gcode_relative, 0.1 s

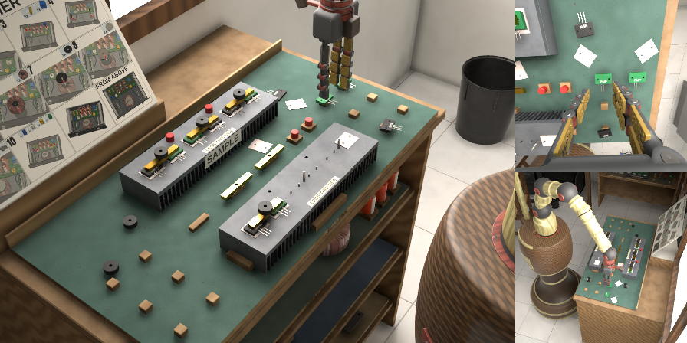R 145 -588 79, 0 1 -100, -81 -58 0, 45. Base. Camera 616 502 890, -20 -72 -67, -96 28 -2

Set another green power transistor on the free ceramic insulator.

G91 G1 X-0.1 Y-1.6 Z-5.4
